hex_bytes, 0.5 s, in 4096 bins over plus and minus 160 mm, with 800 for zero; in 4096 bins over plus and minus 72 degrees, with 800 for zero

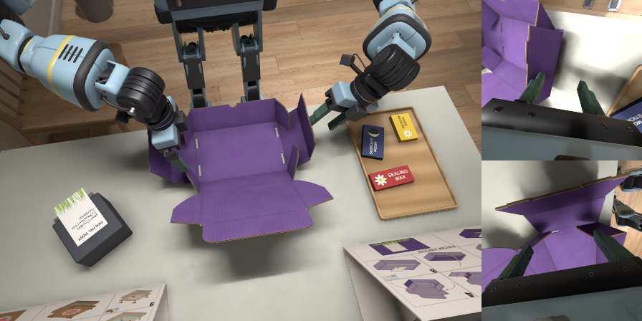R -153 689 362, 18 98 -1, -15 4 99, 110. L 192 690 424, -50 86 -8, 85 51 12, 59. Base. Camera 784, -1 91 42, 100 2 0

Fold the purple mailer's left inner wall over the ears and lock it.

78884788781C80A7FA94080E62F8A47EB7FE802758800800800
